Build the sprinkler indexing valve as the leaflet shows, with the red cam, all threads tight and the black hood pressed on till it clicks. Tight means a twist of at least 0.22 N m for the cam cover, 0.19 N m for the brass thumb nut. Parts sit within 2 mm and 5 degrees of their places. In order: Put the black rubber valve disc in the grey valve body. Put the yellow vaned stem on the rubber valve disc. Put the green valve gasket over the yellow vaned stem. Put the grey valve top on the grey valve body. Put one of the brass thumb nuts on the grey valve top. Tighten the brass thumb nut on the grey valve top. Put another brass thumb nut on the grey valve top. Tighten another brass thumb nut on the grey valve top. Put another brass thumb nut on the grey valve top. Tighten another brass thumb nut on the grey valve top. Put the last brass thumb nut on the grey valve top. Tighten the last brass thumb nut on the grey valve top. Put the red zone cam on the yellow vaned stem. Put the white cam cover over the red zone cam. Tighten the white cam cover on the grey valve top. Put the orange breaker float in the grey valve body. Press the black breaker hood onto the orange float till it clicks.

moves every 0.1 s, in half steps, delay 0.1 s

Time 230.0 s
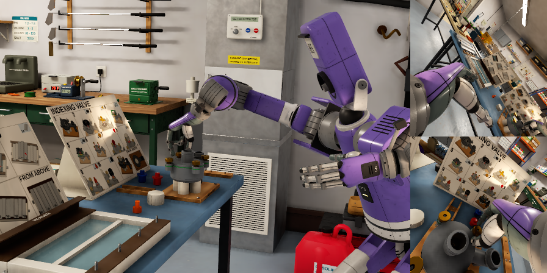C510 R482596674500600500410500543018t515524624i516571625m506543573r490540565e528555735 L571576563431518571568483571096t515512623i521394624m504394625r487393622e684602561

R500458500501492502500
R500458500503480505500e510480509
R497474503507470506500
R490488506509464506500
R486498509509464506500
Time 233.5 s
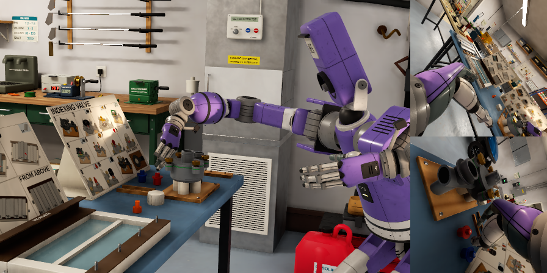C510 R465610686451586488522499402018t515524624i516571625m506543574r490540566e539571758 L571576563431518571568483571096t515512623i521394624m504394625r487393622e684602561

hold
hold
R500514502t500502500i499498500
R497526503502500500500t501509498i501491498m500500499r500500498
R497530503t500503499i500497499m500500501r500500499
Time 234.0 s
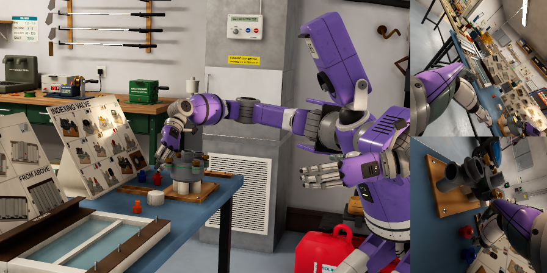C510 R465612686450586487525500403017t515525624i515570625m506543574r490540566e539572758 L571576563431518571568483571096t515512623i521394624m504394625r487393622e684602561

R500522500t500498500i500501500r501500500
R502512500i499504501r500500501
Rt500497501
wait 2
Rt500503500i500498500
Rt500508500i500492500
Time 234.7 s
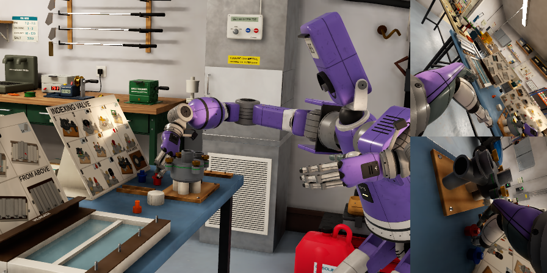C510 R465616686450586487525500403016t515525624i515569625m506543574r490540566e539573758 L571576563431518571568483571096t515512623i521394624m504394625r487393622e684602561

Rt500509500i500491500
Rt500505499i500495499m500500499r500500499
Rt501506498i501494498m500500497r500500497
Rt500504499i500497499
Rm500500497r500500497
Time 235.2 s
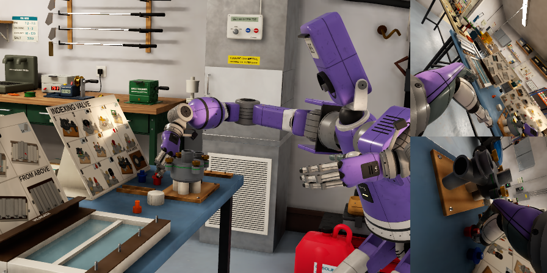C510 R465616686450586487525500403006t515532624i515563625m506543573r490541564e539573758 L571576563431518571568483571096t515512623i521394624m504394625r487393622e684602561

Rm500500497r500501497
hold
R498496500m500500498
R498474500e499486498
R500446498500502500500e499478498
R500418498e499472496 Le502498500
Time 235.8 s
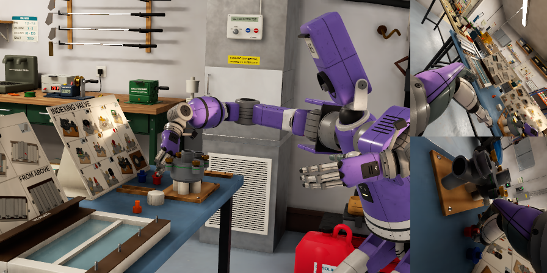C510 R465614686450586487525500403006t515532624i515563625m506544569r490542561e539572758 L571576563431518571568483571096t515512623i521394624m504394625r487393622e684602561

R503402497500504498500
R512392486500508500500
R525402473500510500500
R544418455500510500500
R558436440500510500500e500468492
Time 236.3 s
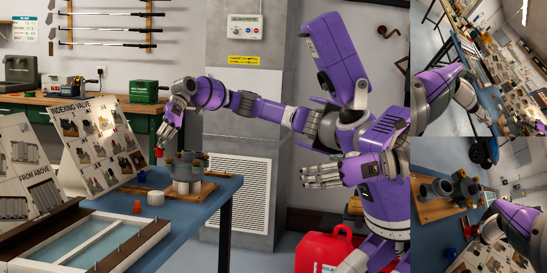C510 R467590683450586490520500402006t515532624i515563625m506544569r490542561e538565756 L571576563431518571568483571096t515512623i521394624m504394625r487393622e684602561

R568452430500510500500e502466492
R571464429500510500500e497478489
R568476430500510500500e490488483
R560488438500508500500t501504499i501496499m500500499r500500499
R541504458498506500500t501505498i501495498m500500498
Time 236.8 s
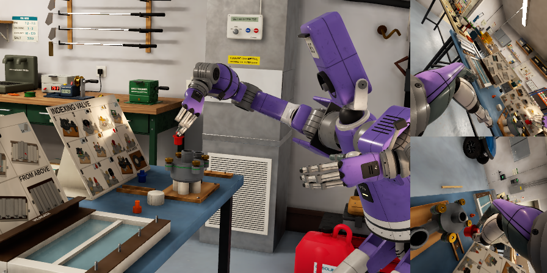C510 R484578666448586495511501401006t515532624i515563625m506544569r490542561e537559753 L571576563431518571568483571096t515512623i521394624m504394625r487393622e684602561

R524518477t501506498i501494498m500500497r500500498
R508518492t500504499i500497499
Rt500503499m500501500r500501500
R500500500500500498500m500500501r500500501
hold
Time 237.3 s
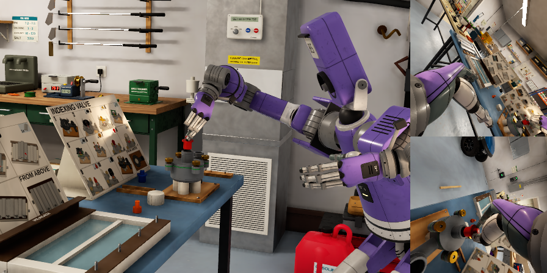C510 R490580660448586496508500400006t515532624i515563625m506544566r490542559e536558752 L571576563431518571568483571096t515512623i521394624m504394625r487393622e684602561

hold
hold
R500502500
R500506500
R500508500
R500510500
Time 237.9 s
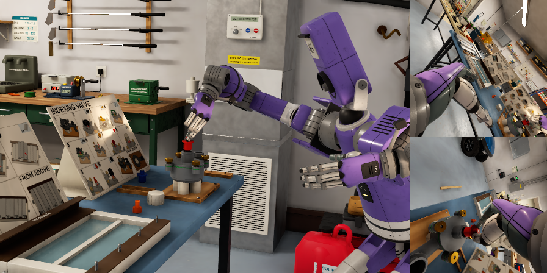C510 R490581660449586496508500400006t515532624i515563625m506544567r490542560e536558752 L571576563431518571568483571096t515512623i521394624m504394625r487393622e684602561

R502512500
R502512500
R500512498
R500512498
R500512500
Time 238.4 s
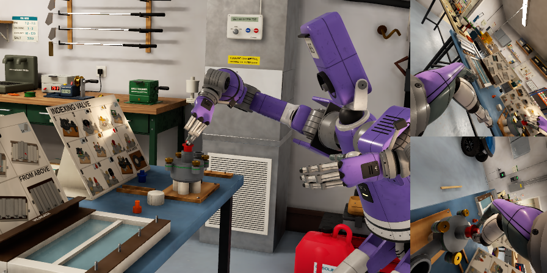C510 R490584660449586496508500400006t515532624i515563625m506544567r490542560e536559752 L571576563431518571568483571096t515512623i521394624m504394625r487393622e684602561

R500512500m500500501r500500501
R500512500
R500512500
R500512500
R500510500t501503500
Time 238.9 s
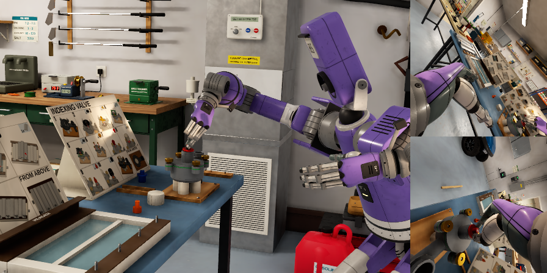C510 R490587660449586496508500400005t514532623i516561625m506544568r490542561e536561753 L571576563431518571568483571096t515512623i521394624m504394625r487393622e684602561

R500500500
Ri500498500
Rt501504499r500500499
hold
Rt501505499i500497499
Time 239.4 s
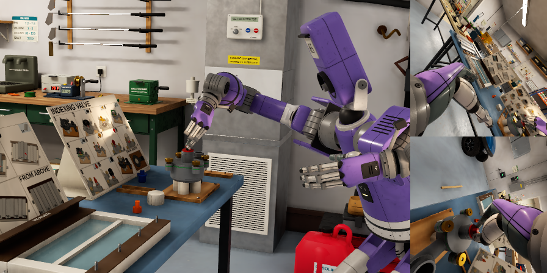C510 R490587660449586496508500400005t514532624i516561625m506544568r490542560e537561753 L571576563431518571568483571096t515512623i521394624m504394625r487393622e684602561

Rm500500499
Rt501504499i500498499
R500502498
R500506498
Ri500498500m500500501r500500501
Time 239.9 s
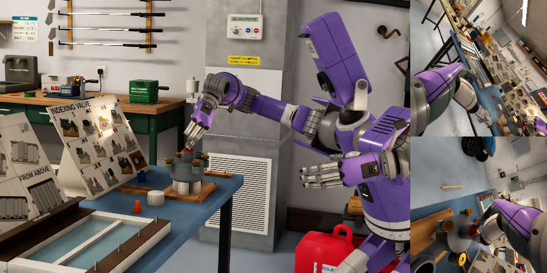C510 R490587660449586496508500400005t514532624i516560624m506544567r490542560e536561753 L571576563431518571568483571096t515512623i521394624m504394625r487393622e684602561

hold
Rt501506499i500498500
R500500500500500500500t502508498i501497499m500501499r500500499
Ri501496499m500501498r500501498
Rr500501497
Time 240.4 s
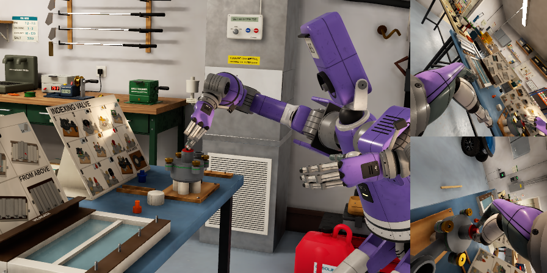C510 R490587660449586496508500400004t514532624i516560625m507544567r490542560e537561753 L571576563431518571568483571096t515512623i521394624m504394625r487393622e684602561

Rm500500498
hold
hold
R500486500t501509498
R500470500i500495498m500500499r500500499
R500462498t501507498i500496499
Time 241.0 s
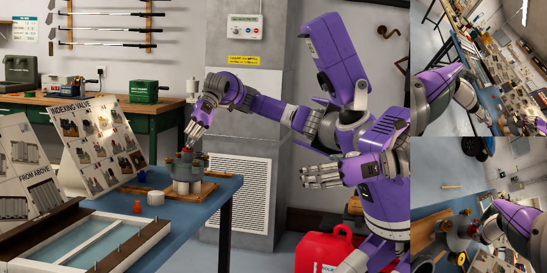C510 R490585660449586496508500400004t514533624i516560625m507544565r490543557e536561753 L571576563431518571568483571096t515512623i521394624m504394625r487393622e684602561

R502470499t501504499i500498500
R500482498t501503499m500500502r500499502
Rm500500503
Rt500504499i501495498r500499503
hold
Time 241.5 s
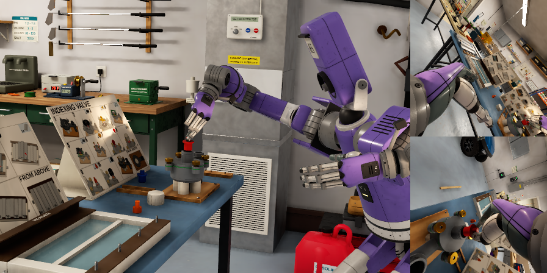C510 R490580660449586496508500400004t515534624i516561625m507544566r490542558e536559751 L571576563431518571568483571096t515512623i521394624m504394625r487393622e684602561

hold
R500502502
R499504504i500497499m500500501
R499508504
R500512502
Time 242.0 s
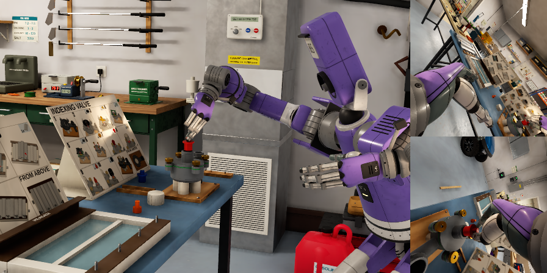C510 R490580661449586496508500400004t515534624i516560625m507544567r490541560e536559752 L571576563431518571568483571096t515512623i521394624m504394625r487393622e684602561

R500512500
R500512500
R500512500
R500512500
R500512500
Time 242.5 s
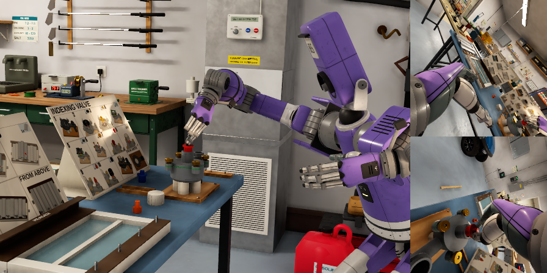C510 R490584661449586496508500400003t515534624i516561625m507544567r490541560e536561752 L571576563431518571568483571096t515512623i521394624m504394625r487393622e684602561

R500512500
R500512500
R500512500
R500510500
R500506500
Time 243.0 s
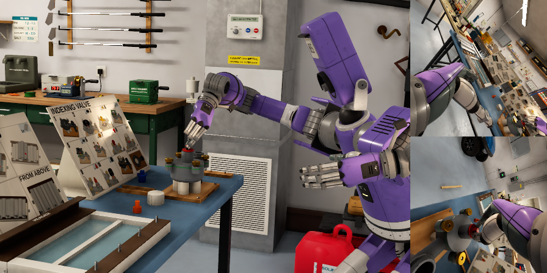C510 R490587661449586496508500400003t515534624i516561625m507544567r490541560e536562753 L571576563431518571568483571096t515512623i521394624m504394625r487393622e684602561

hold
Rt500504499i501495499
R500500500t500505499i501494499
Rt500506499m500500499r500501499
hold
Ri501494498m500500498
Rr500500499
hold
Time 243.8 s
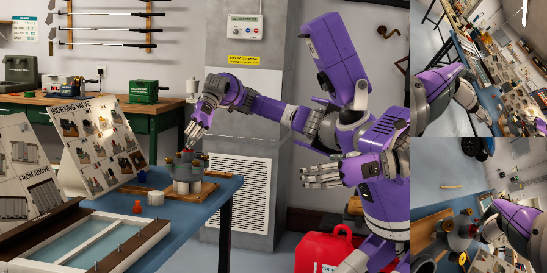C510 R490587661449586496508500400003t514534624i516560625m507544566r490542559e537562753 L571576563431518571568483571096t515512623i521394624m504394625r487393622e684602561

Rt500504499i501496499
Rt500501500i500499500
Rt500499500i500501500r500500501
Rt500499500i500502500m500500501
Rt500498500i500502500
Rt500497500i499503500
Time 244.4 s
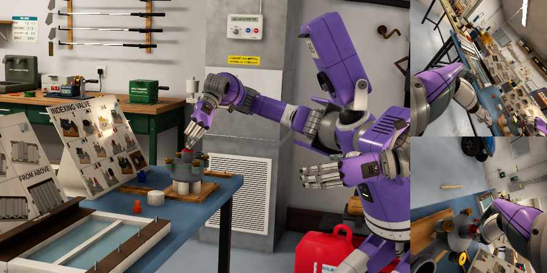C510 R490587661449586496508500400005t514532625i516561625m507544566r490542559e537562753 L571576563431518571568483571096t515512623i521394624m504394625r487393622e684602561

Rt500495500i499505500m500500502r500500501
Ri499506501m500499503r500499504
Rt501497500m499499505r500499505
Ri500501500m499500505r500499505
Rm500500504r500499503
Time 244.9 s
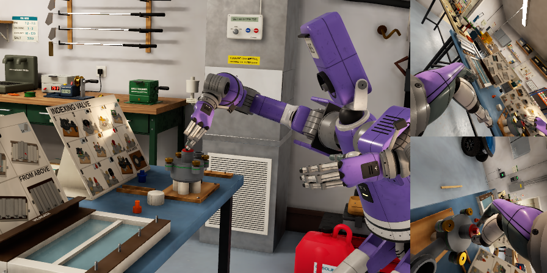C510 R490587661449586496508500400013t515527625i515568626m506543570r490541563e537562753 L571576563431518571568483571096t515512623i521394624m504394625r487393622e684602561

hold
Ri500499500m500500502
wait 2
R500476500t500497500i500503500
R495454495501500496500t500491500i500508500
R474460473503496486500t500486500i500514500
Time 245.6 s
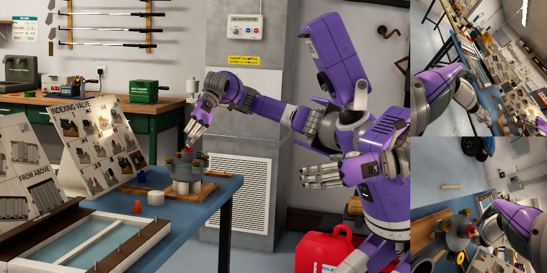C510 R490584661449586496508500400015t515526625i515568625m506543574r490540566e536561753 L571576563431518571568483571096t515512623i521394624m504394625r487393622e684602561

R451482447505494479500t500484500i500515500
R436510431504492474500
R433526428504492474500i500505500e452496392
R433542428505492472500e458502383
R439554436504492474500
